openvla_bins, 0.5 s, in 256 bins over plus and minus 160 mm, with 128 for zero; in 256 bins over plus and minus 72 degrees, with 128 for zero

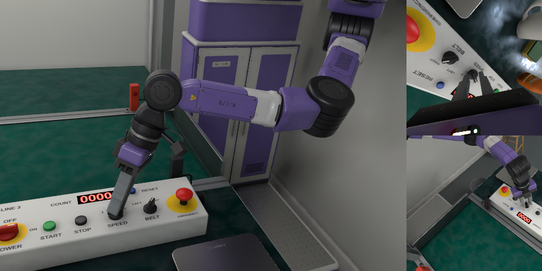R -180 144 792, -39 89 22, -12 19 -97, 26. Camera 625, 10 -87 -49

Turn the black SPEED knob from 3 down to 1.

146 85 117 128 127 128 133
